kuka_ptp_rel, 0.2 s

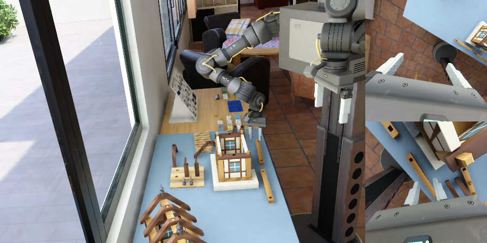R joints 60 30 -125 127 -63 -50 -36, 224 -229 115, -1 0 -100, 63 -78 0, 34. L joints 143 51 -133 115 -78 29 131, 442 400 540, 0 0 -100, -26 -97 0, 110. Torso joints 925. Base. Camera 1201 1052 978, -38 -82 -42, -89 45 -10

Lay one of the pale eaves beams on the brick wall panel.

R: PTP_REL {A1 -4.59, A2 1.13, A3 0.23, A4 -4.86, A5 6.79, A6 -1.89, A7 -16.43}
L: PTP_REL {A1 0.01, A2 -0.05, A3 0.05, A4 0.09, A5 0.01, A6 0.02, A7 0.14}
